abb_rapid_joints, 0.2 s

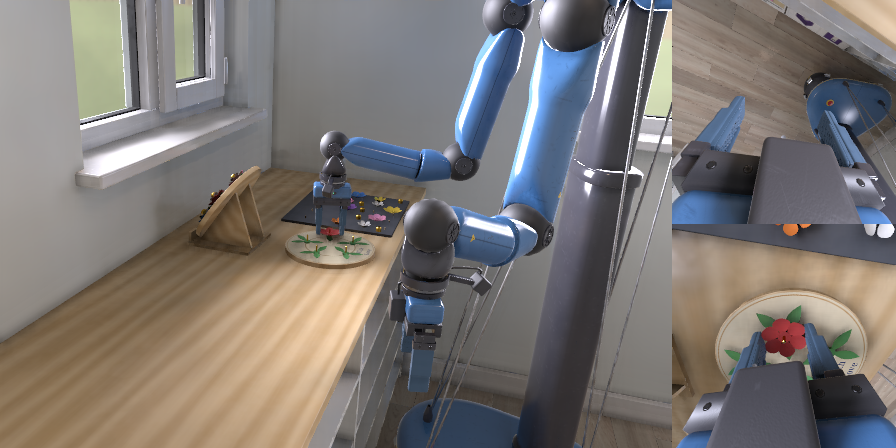R joints 0 4 96 0 -100 87, 462 -217 35, 0 0 -100, -100 -5 0, 51. L joints 47 3 107 0 -111 -47, 330 487 92, 0 0 -100, 0 -100 0, 94. Torso joints 713. Base. Camera 478 1282 603, -2 -94 -35, -100 0 6
T_ROB_R: MoveAbsJ [0.3,4.1,96.2,0.0,-100.4,86.6], vmax, fine, tool0;
T_ROB_R: g_MoveTo 50.5;
T_ROB_L: MoveAbsJ [47.4,3.5,107.5,0.0,-110.9,-47.4], vmax, fine, tool0;
T_ROB_L: g_MoveTo 94.0;
Set_torso [712.7];
Set_base [0.0,0.0,0.0];

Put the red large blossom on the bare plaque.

T_ROB_R: MoveAbsJ [0.3,4.1,96.2,0.0,-100.3,86.6], vmax, fine, tool0;
T_ROB_R: g_MoveTo 65.5;
Set_base [0.0,-0.2,0.0];
